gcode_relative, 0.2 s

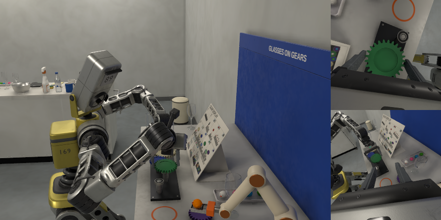R 307 -426 342, 46 73 -51, 85 -53 1, 52. L 362 -133 101, -8 -39 -92, -99 14 3, 106. Base. Camera 5 -1307 769, 28 91 -31, 95 -30 -2

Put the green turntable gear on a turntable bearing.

T2 G91 G1 X0.4 Y0.2 Z-2.5 A0.1 B0.0 C0.5 S96.1
